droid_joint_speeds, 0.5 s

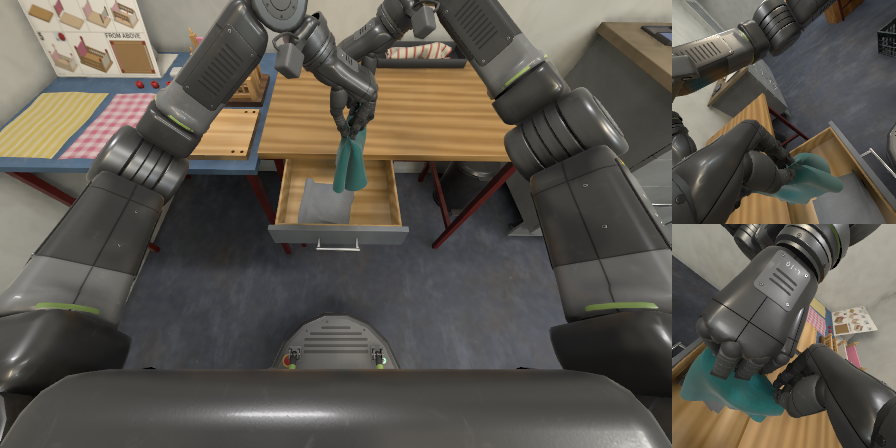R joints 92 17 -60 59 98 -85 -46, 593 -31 993, 3 2 -100, 5 100 2, 0, tips 15 37 124, 23 50 126, 4 49 126, -13 47 122, -28 49 110. L joints 83 15 -52 86 87 -87 -23, 493 -29 993, 3 -2 -100, -3 100 -2, 0, tips 15 -33 125, 22 -48 125, 4 -50 126, -13 -47 122, -28 -48 109. Torso joints 220. Base. Head 0 54. Camera 118 4 1289, 49 0 -87, 0 -100 0

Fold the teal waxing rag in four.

[0.00, 0.00, 0.00, 0.02, 0.00, 0.00, 0.02, 1.00, 0.000, 0.000, 0.000, 0.000, 0.000, 0.000, 0.000, 0.000, 0.000, 0.000, 0.000, 0.000, 0.000, 0.000, 0.000, 0.00, 0.01, 0.01, 0.02, 0.00, 0.00, 0.01, 1.00, 0.000, 0.000, 0.000, 0.000, 0.000, 0.000, 0.000, 0.000, 0.000, 0.000, 0.000, 0.000, 0.000, 0.000, 0.000, 0.000, 0.000, -0.002, -0.001, 0.00, 0.00]
